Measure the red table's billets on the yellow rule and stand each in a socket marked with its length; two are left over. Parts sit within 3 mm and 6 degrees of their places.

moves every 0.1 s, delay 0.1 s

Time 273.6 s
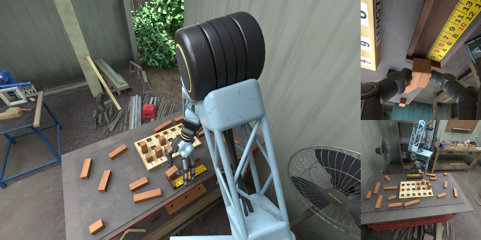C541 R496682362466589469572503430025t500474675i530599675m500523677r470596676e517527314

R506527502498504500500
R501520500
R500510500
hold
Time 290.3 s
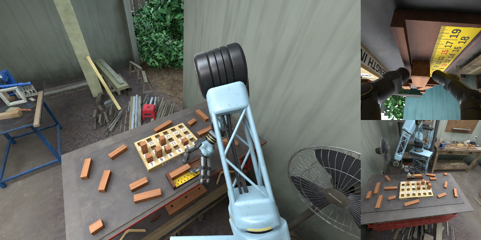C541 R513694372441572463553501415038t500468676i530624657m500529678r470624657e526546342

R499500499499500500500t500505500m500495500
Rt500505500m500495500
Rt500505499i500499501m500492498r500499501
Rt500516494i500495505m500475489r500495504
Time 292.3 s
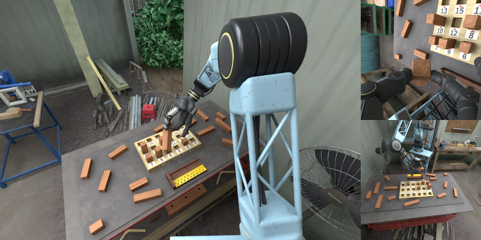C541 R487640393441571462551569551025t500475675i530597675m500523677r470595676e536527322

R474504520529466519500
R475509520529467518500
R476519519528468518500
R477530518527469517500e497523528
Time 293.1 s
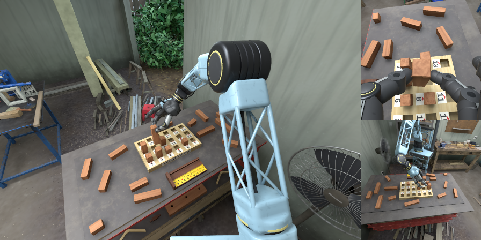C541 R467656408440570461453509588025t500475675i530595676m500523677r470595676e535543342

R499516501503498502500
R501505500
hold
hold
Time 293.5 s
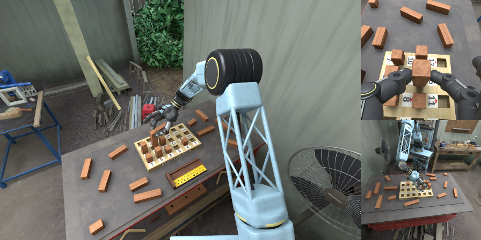C541 R466665409440570461446500584025t500475675i530595676m500523677r470595676e535548346

hold
R497500497501501500500
R494502494501502501500
R495503495
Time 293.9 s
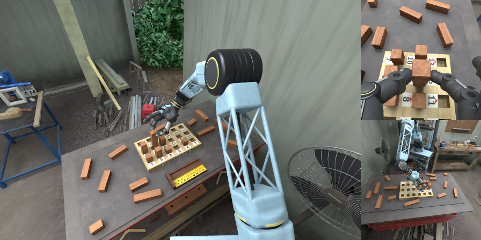C541 R465665409440570462447500585025t500475675i530595676m500523677r470595676e534547346

R499504498501501500500
R500505501
R500504499500500500500
R500505500
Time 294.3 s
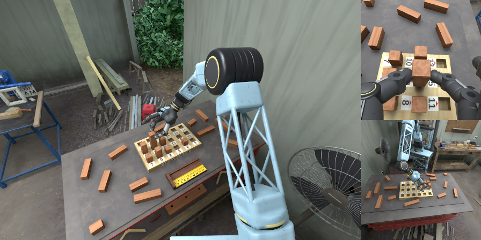C541 R464667408439571464448498585025t500475675i530595676m500523677r470595676e534547345

R501507500
R500508500
R500508500
R500505500
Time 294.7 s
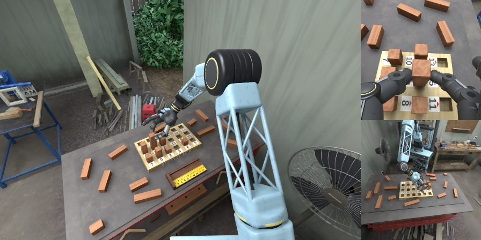C541 R464670408439570464448499585025t500475675i530595676m500523677r470595676e534548347

hold
hold
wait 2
R500506500t500515495m500476491
R500512500t500501500m500499500
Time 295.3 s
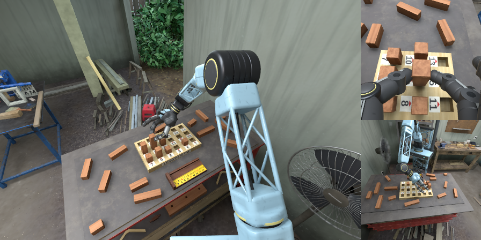C541 R464671408439570464448499585025t500475675i530595676m500523677r470595676e534549347

R500510500t500499500m500501500
hold
Rt500499499
Rm500500499
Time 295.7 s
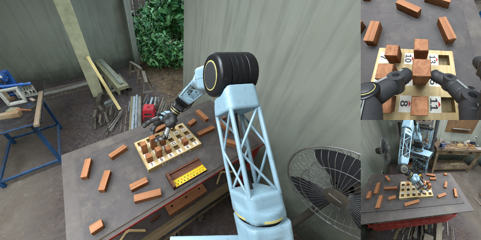C541 R464674408439570464448499585030t500473675i530595676m500526678r470595676e534550349

R500493500t500495500i500502499m500504500r500502499
R500484499t500490501i500515492m500509500r500514493
R499474499501500499500t500489501i500520489m500509500r500520489
R494471498502500498500t500493500i500519488m500506500
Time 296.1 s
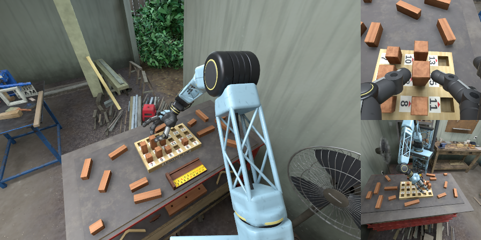C541 R464672408439570464448499585037t500469675i530599674m500530678r470598674e534549347

R480478496507498493500t500497500i500515489r500515489
R466489493512497487500i500510492r500512491
R451496489517496481500i500507494r500509493e462483468
R444498487519495478500e462486469
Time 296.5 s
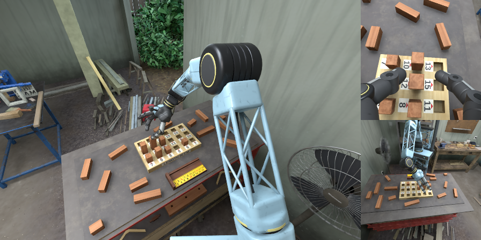C541 R457663406446579469446496584050t500462675i530621660m500535678r470620661e528542339

R443498487520494478500r500501499e462491473
R445499488519494478500e459497477
R446501489518494478500r500502498e455505481
R446503489518494478500e450512484
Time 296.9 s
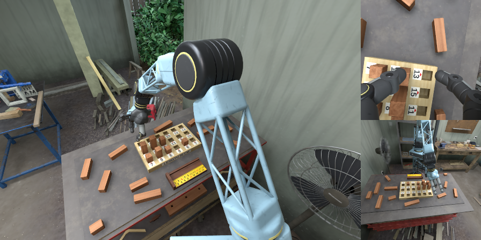C541 R436663402475596489438493578050t500462675i530624657m500535678r470623659e513538329

R446511489517494478500e447521489
R448524489517495479500r500503497e444532496
R451536490516495479500e442543501
R458545491513495482500e443547500
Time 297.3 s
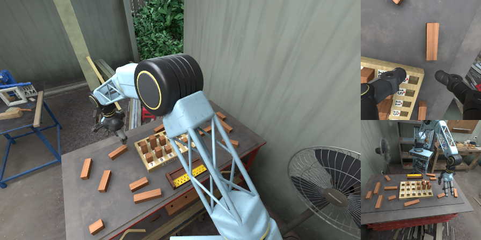C541 R415667398504599511430495571050t500462675i530624657m500535678r470622659e493547325

R467547493510496486500
R482537496506498492500
R494522499503499497500
R501508500
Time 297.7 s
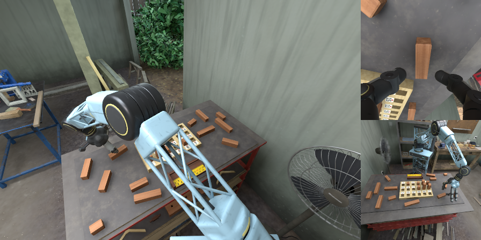C541 R402685395523594524426501567050t500462675i530624657m500535678r470622659e474564324

hold
hold
hold
hold
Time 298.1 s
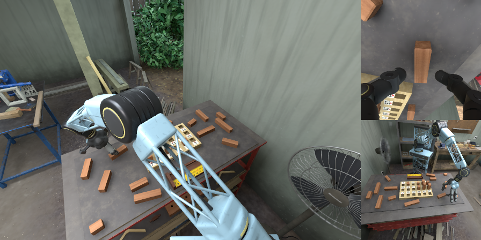C541 R402687395523594525426500567050t500462675i530624657m500535678r470622659e472565324

hold
hold
R501499501
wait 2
R500500500
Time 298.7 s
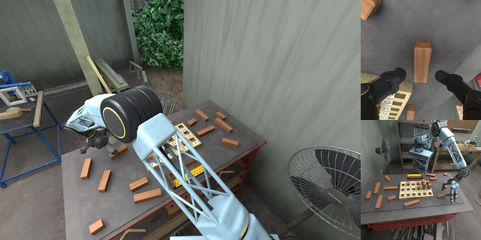C541 R402687395523594525426500567050t500462675i530624657m500535678r470622659e472565324

hold
R500503500t500503500m500497500r500503498
R499507500t500506500m500494500
R499514500t500509500m500491500
R499520500t500511500m500489500
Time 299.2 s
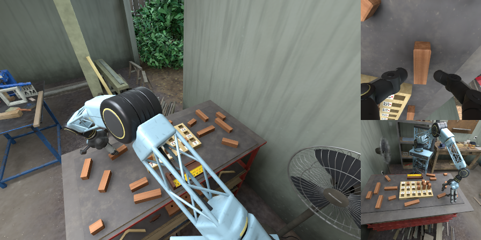C541 R401689395523594525426500567043t500466675i530624657m500532678r470624658e472565325

R500522500t500502500m500496500
R500518500t500512497i500495504m500482494r500495504
R501510499t500501500i500501500m500499500r500501500
R501505499t500507498i500499501m500490497r500499501
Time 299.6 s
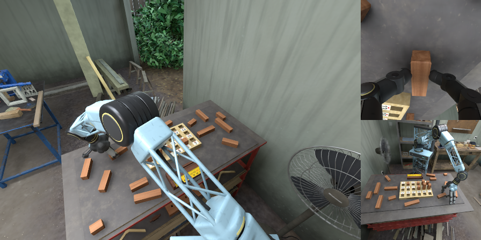C541 R401696395523594525426500567027t500472675i530622659m500523677r470622659e469570326

Rt500518494i500495504m500473490r500495504
Rt500528488i500492506m500457478r500492506
Rt500529487i500492506m500457477r500492506
Rt500529487i500492506r500492506
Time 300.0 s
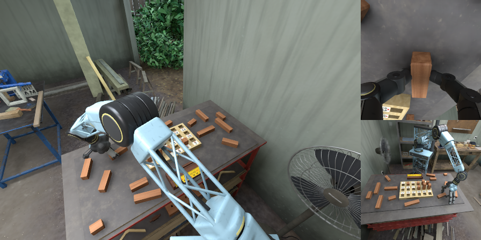C541 R401697395523594525426500567025t500474675i530617663m500522677r470617663e469570326

Ri500492505r500492505
R500497500i500492505r500492505
R501491499500501500500i500492505r500492505
R508475498501507502500i500492505r500492505
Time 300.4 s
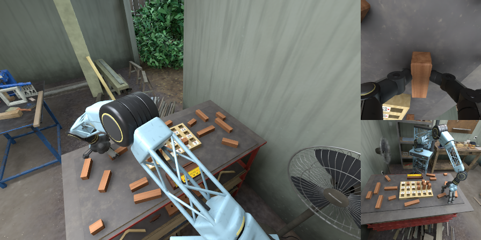C541 R401696395523594525426500567025t500474675i530608669m500523677r470608669e469570326

R519453495502516507500i500492504r500492504
R531440492502526511500i500492504r500492504
R539441490502533513500i500493504r500493504
R542448490501537514500
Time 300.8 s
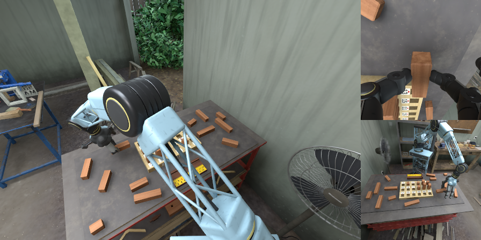C541 R410678393519596522447491584025t500474675i530598674m500523677r470598674e477556321

R544450489500539514500
R548449488499541513500
R550451487498544513500
R554463486496549514500
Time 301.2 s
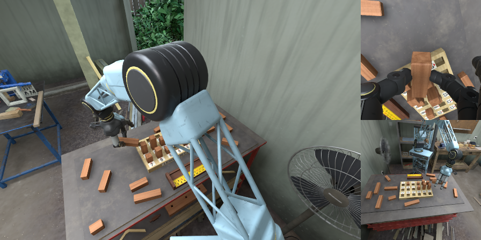C541 R428658388510598515502485599025t500474675i530595676m500523677r470595676e495536311

R560476485495554514500
R564489485493557513500
R564496484491558511500
R563500484489557510500
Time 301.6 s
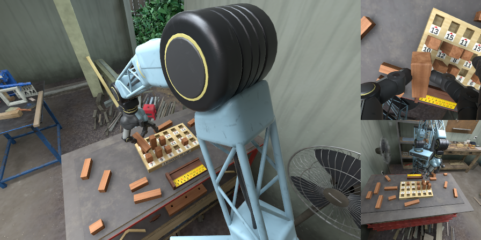C541 R452649382498600505572498569025t500474675i530595676m500523677r470595676e513522300

R563502484487557509500
R564511484485557507500
R564523485483557505500
R563540485482556503500
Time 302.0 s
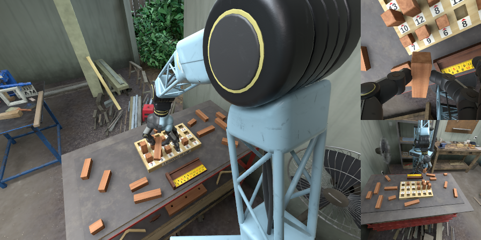C541 R478652375485599493599515494025t500474675i530595677m500523677r470595676e526516294

R562552485481554502500
R557559486481548501500
R548559489483541500500
R531557493488526499500
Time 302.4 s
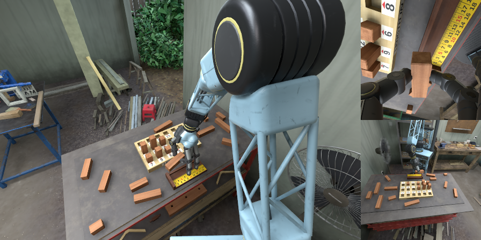C541 R501673369473595483567506426025t500474675i530595677m500523677r470595676e530519303

R515551496494512499500
R504537499
R501520499
R500507499501500499500
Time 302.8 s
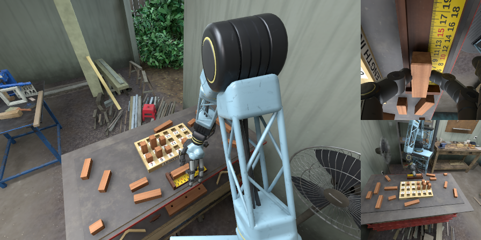C541 R508692367470593480553499415025t500474675i530595677m500523677r470595676e528527319

hold
hold
hold
hold
hold
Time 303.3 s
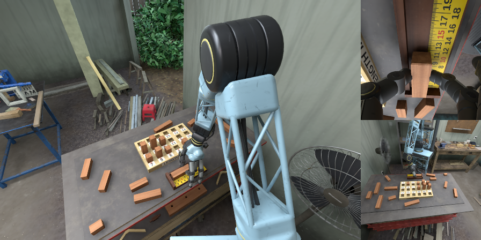C541 R507693367471594481553499415025t500474675i530595677m500523677r470595676e527528320

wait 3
R495501500499500501500t500515495m500477491
R490501500498500501500t500501500m500499500
R492501500t500499500m500501500
hold
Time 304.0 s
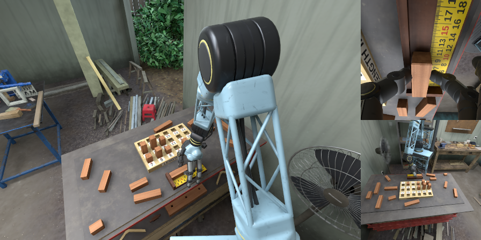C541 R505693367470593480553498415028t500473675i530595677m500524678r470595676e526529321

Rt500499499
R501500500500500501500m500500499
R502501502498500504500t500497500m500502500
R506501503495500508500m500502500
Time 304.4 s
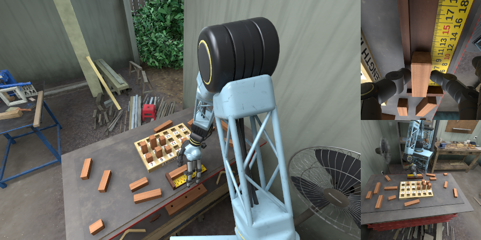C541 R505693367469593479553499415031t500472675i530595677m500526677r470595676e526529321

R512502506490500517500t500498500e517520534
R515502509487500524500i500512493m500502500r500512493e516532547
R514503509489500522500t500499501i500517491m500502501r500517491e521532544
R510503506492500515500t500499501i500517490m500502501r500517490e522523531
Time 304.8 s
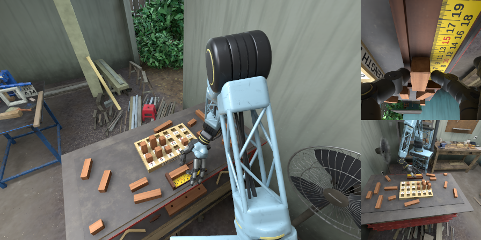C541 R509694370449579467553499415035t500469675i530601673m500528677r470601673e531536333

R505500502496500508500t500499501i500516489r500516489
Ri500512490m500501500r500513490
R499500500i500510492r500510492
Ri500506495
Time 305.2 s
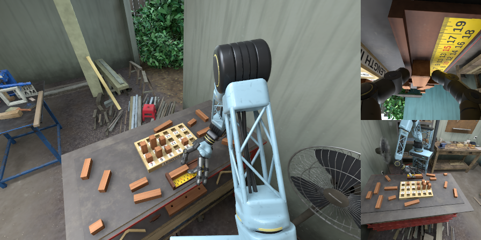C541 R511694371441572463553500415038t500468676i530620661m500529678r470621661e537542341

hold
Ri500501499
R500500499500501501500t500503500i500501499m500497500r500501499
R499500499499501501500t500505500m500495500
R499500498
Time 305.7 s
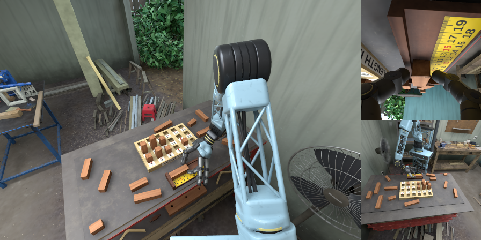C541 R510694371441572463553500415037t500469676i530624657m500529678r470624658e537542342

Rt500505500m500495500
Rt500500501m500499500
R501500500500500501500t500510497i500497503m500484495r500497502
Rt500521492i500493506m500468486r500493506
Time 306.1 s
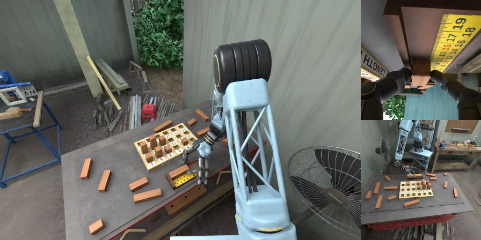C541 R510694370440571463552500415030t500472676i530625657m500525678r470624657e537543342

R500500500t500530486i500493506m500457476r500492506
R500497500t500528487i500492506m500459478r500492506
R501491501t500529488i500492506m500459479r500492506
R500478505503496502500t500529488i500492506m500458478r500492505
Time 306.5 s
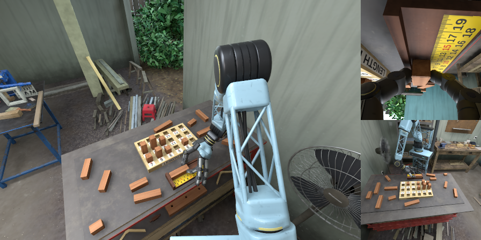C541 R510693370439570463552500415025t500475675i530617663m500523677r470616664e538543342

R495460511509489505500t500529487i500492505m500457477r500492505
R489443520517481510500i500492505r500492505
R482434528525471515500t500528488i500492505m500457478r500492505
R478431535530464519500i500492505r500492505
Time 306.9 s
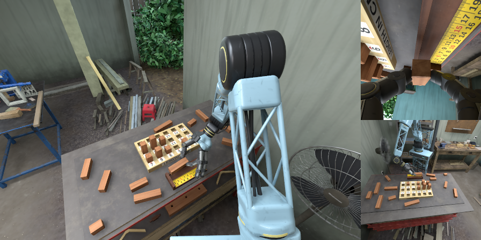C541 R508679375440571463563514424025t500475675i530607670m500523677r470607670e540535333

R474431538532461520500i500493504r500491504
R474437538533461521500
R474450537533461521500
R475468537532461521500
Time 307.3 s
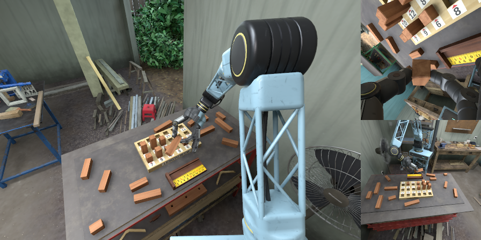C541 R498651390441571463580557482025t500475675i530599675m500523677r470596675e543528325

R475485536531462521500
R476497535530464520500i500499500m500458478r500499501
R476501536530464520500
R476502536531464520500i500498500e501523529
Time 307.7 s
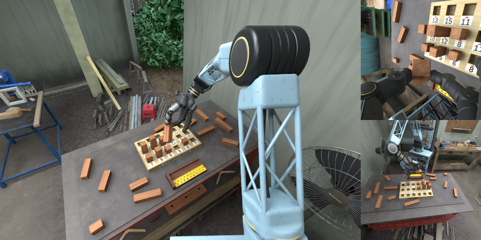C541 R488642404441571462552570550025t500475675i530598675m500523677r470595676e545533332

R477505535531464520500i500497501
R477510534530465520500
R478523534529466519500
R478536533528467519500
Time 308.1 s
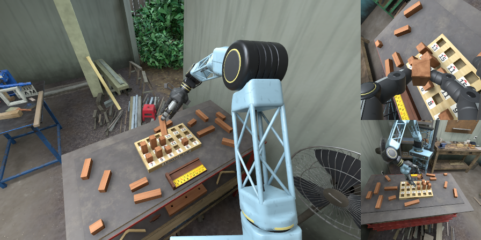C541 R478644419441571462496545589025t500475675i530595676m500523677r470594676e546544344

R480545528525471516500
R485549523520477513500
R491542515513486509500
R496528506506494504500
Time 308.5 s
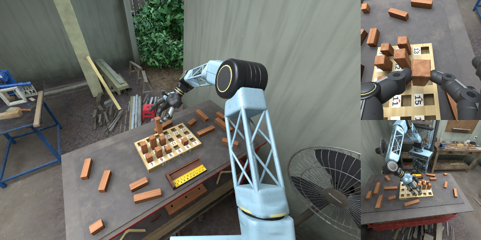C541 R470660431441570461451507587025t500475675i530595676m500523677r470594676e546561359

R500513501
R500504499501501500500
R500502500
hold
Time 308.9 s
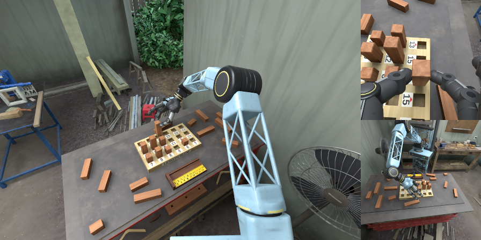C541 R469667432440570462446500584025t500475675i530595676m500523677r470594676e546566362

hold
R498500498501501500500
R494501495502501500500
R494502494502501501500
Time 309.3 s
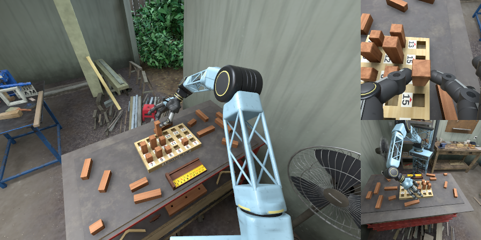C541 R469668432440570463447500585025t500475675i530595676m500523677r470594676e547565361

R496504497
R500505500
R500505500
R500505500
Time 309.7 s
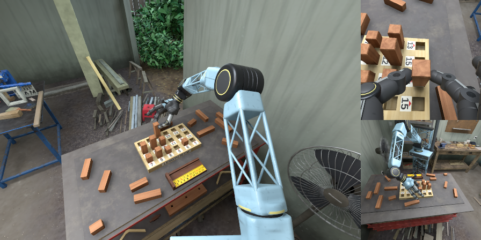C541 R467669431439570464448498585025t500475675i530595676m500523677r470594676e546564361

R500506500
R500507500
R500508500
R500507500
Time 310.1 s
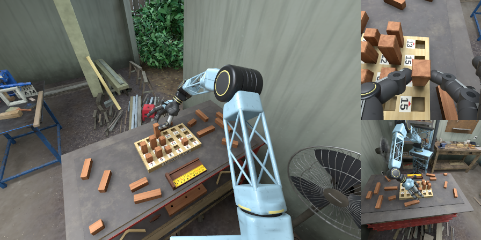C541 R467672431439570464448498585025t500475675i530595676m500523677r470594676e547565362

hold
hold
hold
R500500499t500527489m500460480
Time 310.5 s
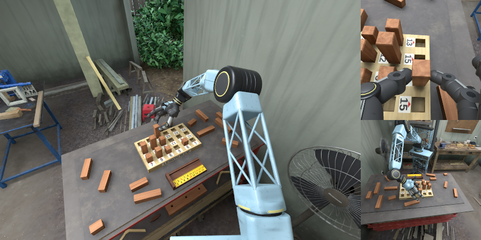C541 R467674431439570464448498585025t500475675i530595676m500523677r470594676e547566362

R500506499t500513496m500479493
R500511500t500499500m500499500
R501509500m500501500
R501503500
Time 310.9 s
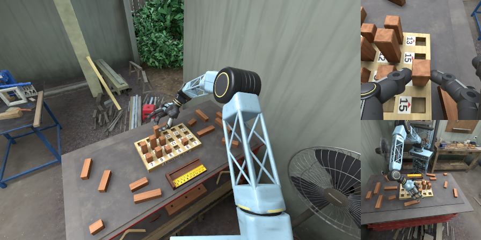C541 R467677431439570464448498585028t500473675i530595676m500524678r470594676e547568363

Rt500500499
Rt500499499m500500499
R500498500t500495500i500504498m500505500r500504498
R500496500t500489501i500515492m500510500r500516492
